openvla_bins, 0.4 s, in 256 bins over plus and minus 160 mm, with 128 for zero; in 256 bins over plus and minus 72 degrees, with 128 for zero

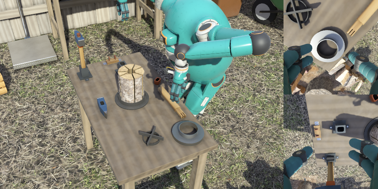R -114 -455 1824, 1 78 63, 40 57 -71, 63, tips 0 -40 146, 12 39 146, -12 39 146. L 176 2 1481, 1 77 63, 51 -55 66, 63, tips 0 40 146, 12 -40 147, -12 -39 146. Base. Camera 1879, -1 -77 -63

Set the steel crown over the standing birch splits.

128 128 128 128 128 128 127 128 128 128 128 128 128 128 128 128 158 184 140 127 119 121 126 128 128 128 128 128 128 128 128 128 128 128 128
